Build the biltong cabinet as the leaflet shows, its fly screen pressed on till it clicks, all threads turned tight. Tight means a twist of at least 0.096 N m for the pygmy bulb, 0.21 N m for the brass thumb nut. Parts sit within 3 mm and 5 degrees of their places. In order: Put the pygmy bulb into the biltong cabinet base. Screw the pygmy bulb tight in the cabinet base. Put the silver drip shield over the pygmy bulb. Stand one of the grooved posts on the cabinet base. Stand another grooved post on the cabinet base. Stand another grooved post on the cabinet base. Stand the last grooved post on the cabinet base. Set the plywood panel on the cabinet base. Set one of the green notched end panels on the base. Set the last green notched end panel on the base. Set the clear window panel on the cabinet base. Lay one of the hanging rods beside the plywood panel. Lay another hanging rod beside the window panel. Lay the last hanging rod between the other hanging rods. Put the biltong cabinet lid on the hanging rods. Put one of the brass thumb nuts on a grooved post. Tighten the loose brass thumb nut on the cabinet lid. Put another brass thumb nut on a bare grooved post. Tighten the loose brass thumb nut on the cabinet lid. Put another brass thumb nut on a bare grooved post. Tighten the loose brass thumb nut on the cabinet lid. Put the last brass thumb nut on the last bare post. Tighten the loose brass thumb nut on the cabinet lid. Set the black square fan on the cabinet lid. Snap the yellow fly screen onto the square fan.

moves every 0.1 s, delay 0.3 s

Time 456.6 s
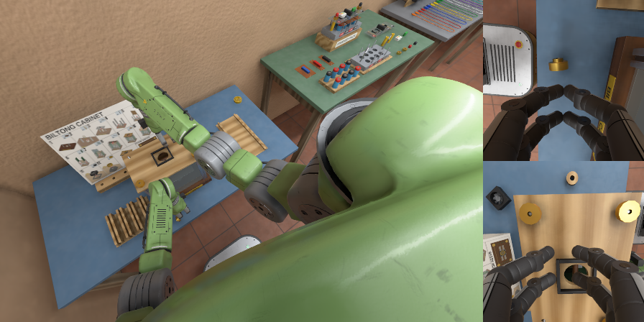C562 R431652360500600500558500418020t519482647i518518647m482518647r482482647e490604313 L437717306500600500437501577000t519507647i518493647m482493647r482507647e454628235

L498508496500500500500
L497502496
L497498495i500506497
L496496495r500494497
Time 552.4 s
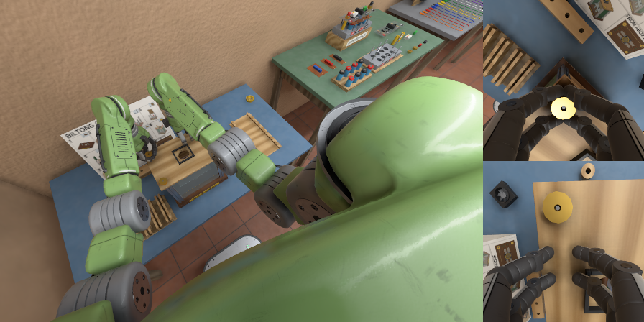C562 R444663370500600501558501418021t519482647i518518646m482518646r482482646e498602315 L410663348500600501522500598000t519507646i518492645m482494645r482507646e437609276

R501507499t500501500 L501500499
R501503499 L501497500
R501500500 L500496500
R500497500 L500496500500499500500
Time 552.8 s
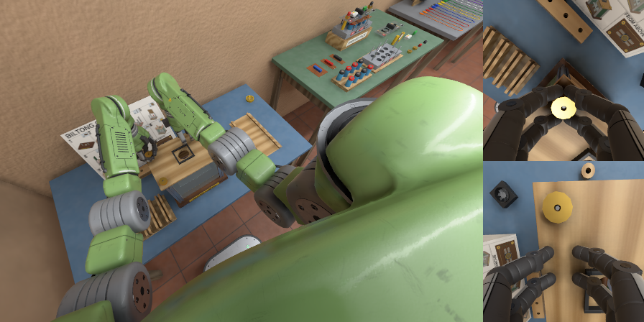C561 R444663370499600501558501418021t519482647i518518646m482518646r482482647e498602315 L410663348500600501524499597000t519508646i518492646m482492646r482508646e437609276

Rt500499500 L501497499500491500500
R501497498m500501500 L501497498500481500500m500501500
L501497498500483500500
Ri500501499r500500499
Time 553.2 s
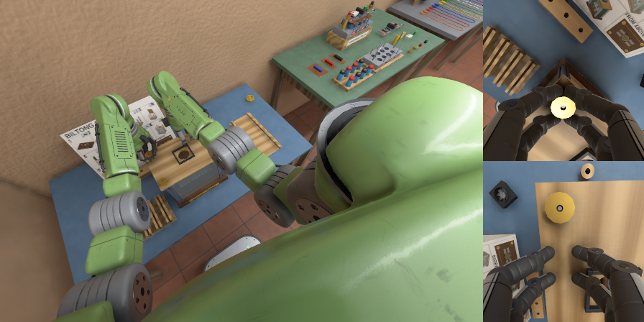C562 R444662370500600500558500418019t519483647i518518647m482517647r482482647e499602314 L411663347500600500522500598002t518508646i518491647m482490646r482508646e437608274

R501503498 L501501499
R502507498 L501504499
R502508498 L501504499
R502510498
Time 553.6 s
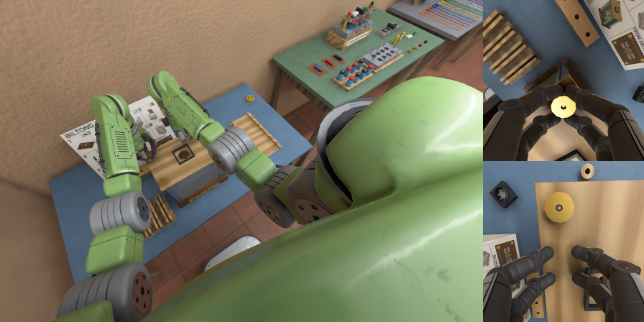C562 R444662370500600500558500418020t519482647i518518647m482518647r482482647e499602314 L411663347500600500504500600002t518509647i518491647m482490647r482508647e438609275

Rt500501500
Ri500500501
L500504499500508500500
Rr500500501 L500503499500519500500
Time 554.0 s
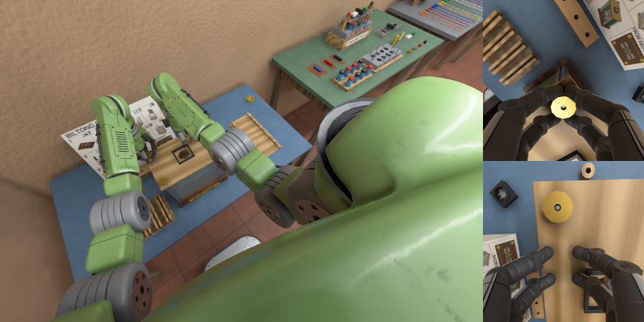C561 R444663370499600501558501418021t519481646i518518646m482518646r482482646e498603315 L411663348500600500504500600002t518509647i518491646m482490647r482508646e437609276

L501503499499517500500
Rt500501500 L501503499499508500500
hold
Rt500501500
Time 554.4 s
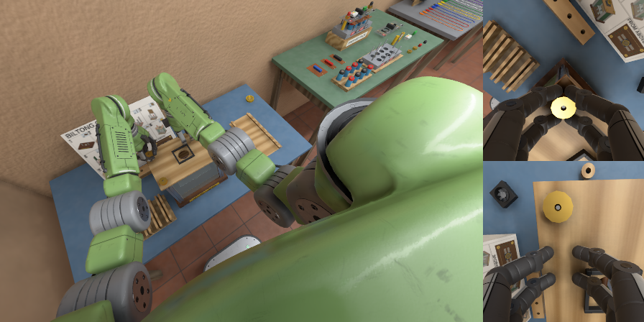C561 R444663371499600501558501418021t519481646i518518646m482518646r482482646e498602315 L410663348500600501520499598002t518508646i518491647m482491646r482509647e437609276

Ri500499501
L500502499t500502500i500499500m500499500r500501500
Rm500500501 L500500499t500506500i500495500m500495500r500505500
L500499499t500509500i500492500m500492500r500508500
L501497500500499500500t500508500i500492500m500491500r500508500
L500497500500483500500t500505500m500494500r500506500
Ri500499501 L500499500500463500500t500502500m500497500r500503500
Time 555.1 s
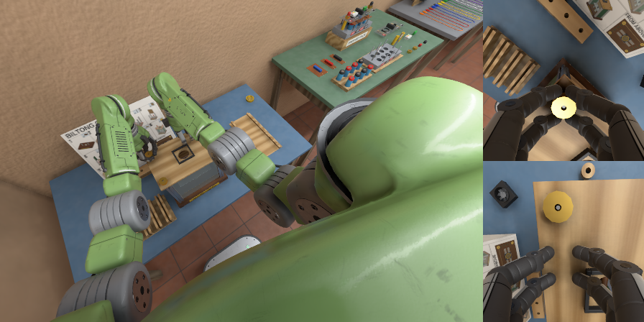C562 R444663370499600500558501418020t519482647i518518646m482518646r482482646e498602315 L410663348500600500523500597005t519510646i518490647m482490646r482510647e437608276

L500500500500452500500
L500500500500449500500
Rm500501501 L500500500500449500500
L500500500500449500500
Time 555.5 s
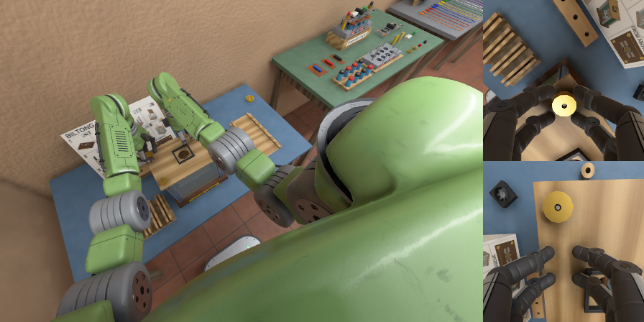C562 R444663370499600500558501418020t519482647i518518646m482518646r482482647e498602315 L411662348500600500498500600020t519518646i518482647m482482646r482518647e437609276

L500500500500448500500
Rt500499500 L500501500500448500500
L500500500500448500500
L500500500501449500500
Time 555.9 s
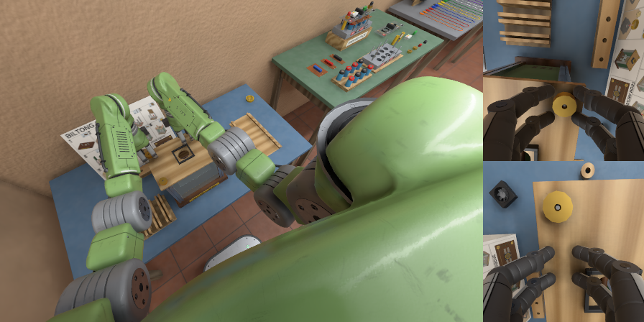C562 R444663370499600500558500418020t519483647i518518646m482518646r482482647e498602315 L411662348500600500430500572021t519518646i518482647m482482646r482518647e437611276

L500500500501449500500
L500501500500450499500t500499500i500502500m500501500r500498500
L500500500500465499500t500495500i500505500m500504500r500495500
L500501500
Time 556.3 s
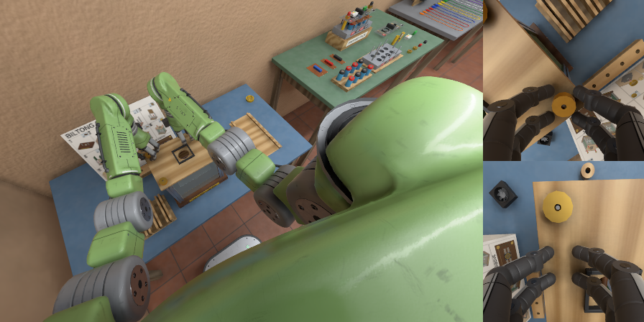C562 R444663370500600500558500418021t519482647i518518646m482518646r482482647e498602315 L411662348500600500400499504021t519518646i518482647m482482646r482518647e437613276

L500502500500497500500t500496500i500505500m500504500r500495500
L500503500t500496500i500505500m500504500r500495500
Rm500502501r500499500 L500503500t500496500m500504500
L500503500500502500500t500499500i500502499m500502499r500498499
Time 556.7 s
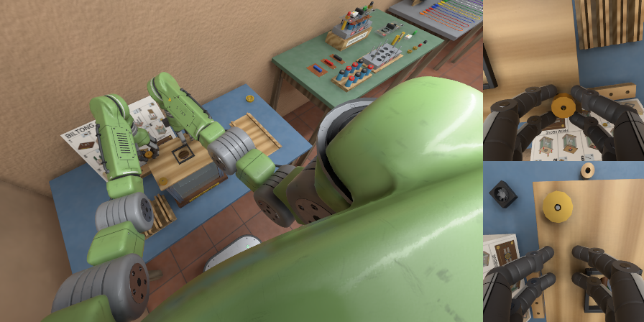C562 R444663370500600500558500418021t519482647i518518646m482518646r482482647e498602315 L411662348500600501410500456014t519515646i518485647m482484646r482515647e436614276

Rr500499501 L500503500499518500500t500497498i500506497m500507497r500493497
Rt500501500i500500502 L500503500499537500500t500493496i500513494m500514494r500486494
L501502500500549500500t500490494i500517491m500518491r500482491
L500502499500552500500t500491496m500516493
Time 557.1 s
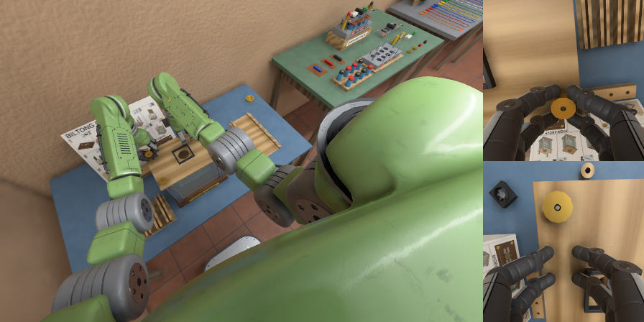C562 R444663370500600500558500418021t519481647i518518646m482518646r482482646e498602315 L411663348500600501410500456005t519511646i518489647m482487647r482512647e436614276

L500501499500551500500t500492497i500515493m500513494r500484493
Ri500500501 L500500499500551500500
L500500500500552500500m500513494
L500501500500552500500t499492496
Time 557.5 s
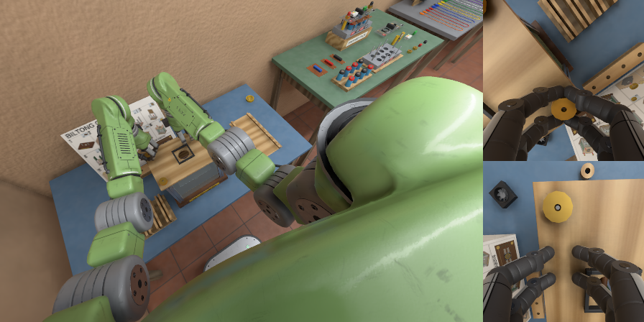C562 R444663370500600500558500418020t519482647i518518647m482518647r482482647e498602315 L411664348500600500402500518000t519507644i518494644m482493644r482507644e437613276

L500501500500551500500t499493497i500513494m500512495r500486494
L500501499499551501500t499495499i500510496m500508497r500489496
L500501500499552501500t500494498i500512495m500510496r500487495
L501501500500551500500t500492496i500514493m500512494r500485493
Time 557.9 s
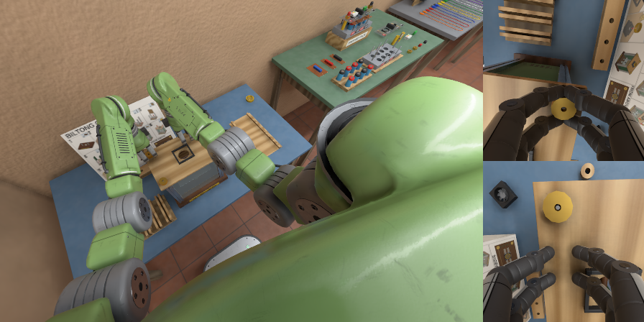C562 R444663370500600500558500418020t519482647i518518647m482518647r482482647e498602315 L411664348500600501440500580000t519506644i518494644m482494644r482507645e437611276

L501501499500535500500t500493497i500514494m500511495r500486494
Rm500503501 L500501499500515500500t499496498i500511495m500507497r500489495
Lt499498499i500508497m500504498r500491497
Lt499499500i500506498m500501500r500493498
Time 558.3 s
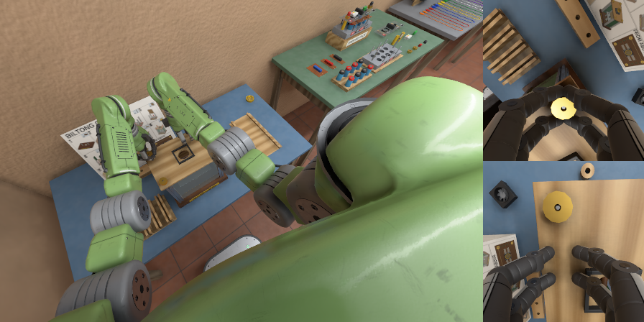C562 R444663370500600500558500418020t519482647i518518647m482518647r482482647e498602315 L410663348500600500511500599000t519506645i518493645m482495644r482508645e437609276

L501502500500499500500t499501500i500504499m500499500r500495499
L501502500500489500500t499501500i500503499m500499500r500496499
R502509498 L500502500499477500500t499501500i500503499m500499500r500497499
R502507498 L500501500499479500500t499502501i500499500m500497501r500499500
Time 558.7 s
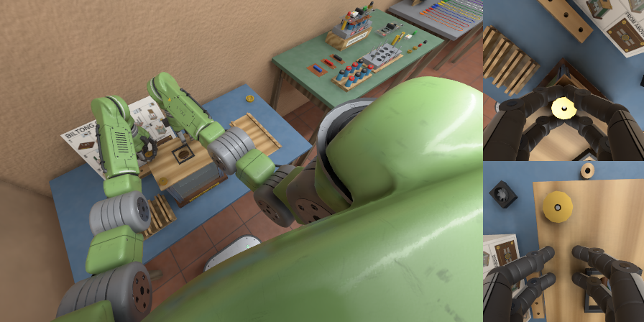C562 R444663370500600500558500418020t519482647i518518647m482518647r482482647e498602315 L410663348500600501524499597000t519506645i518493646m482495644r482508646e437609276

R502504499 L501499500t499506501i500493501m500493501r500506501
R502502499r500499500 Lt500510501i500488501m500490501r500511501
R502499498i500501500 L500498499t500511501i500488501m500490501r500512501
R502497498i500501500m500502501 L500498499t500509501i500490501r500511501
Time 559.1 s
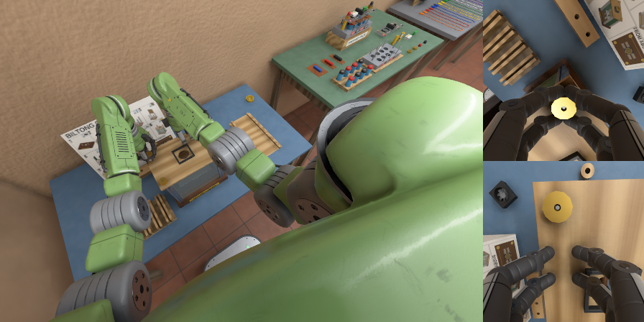C562 R444663370500600500558500418019t519482647i518518647m482518647r482482647e498602315 L411663348500600500502500600000t519508645i518494645m482492645r482507645e437609276

R502495499 L501497499t500506501i500495501r500505501
R501495499r500501500 Lt500501500i500499500m500499500
Rm500499500 L501498498t500499500r500499500
Ri500499500m500498499 Lt500498500
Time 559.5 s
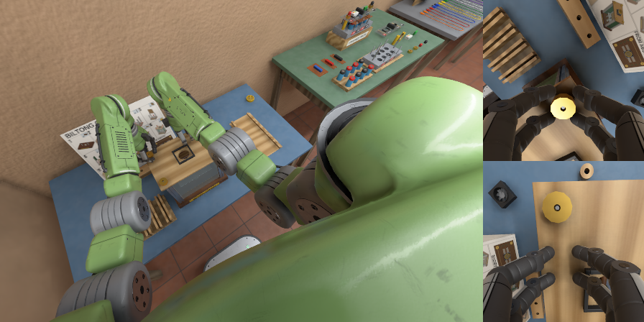C562 R445662369500600500558500418020t519482647i518518647m482519647r482481647e499602314 L411663347500600500500500600021t518519646i518482646m482482646r482518646e437609275

hold
R501499499
R501494499 L500493499
R501487499t500498500i500501500m500501500r500499500 L501484498
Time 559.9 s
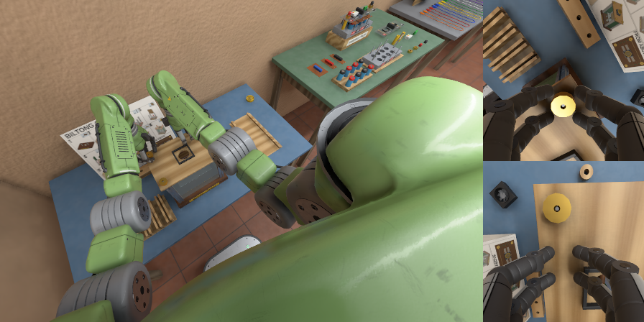C562 R445661369500600500558500418020t519482647i518518647m482519647r482482647e499602314 L411662347500600500500500600023t518520647i518480646m482481646r482519647e437609275

R500485498500497500500t500496500i500504500m500504500r500496500 L501479495
R500487497500494500500t500496500 L500479490
R499488497500489500500 L498483476
R497488496500483500500 L497489460
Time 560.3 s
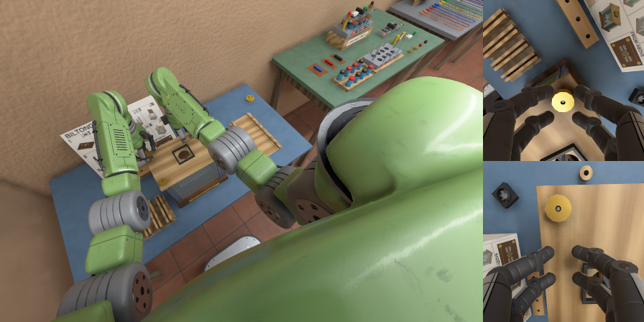C562 R445658369500600500558500419021t519481647i518518647m482519647r482482647e499601314 L411658347500600500500500600023t518519647i518480646m482481646r482519647e437608275

R493488494500477500500 L496494446
R490489491500474500500 L495496437e508508452
R488491490500472500500 L495500436e510503450
R487495489500471500500 L494502440e511499453
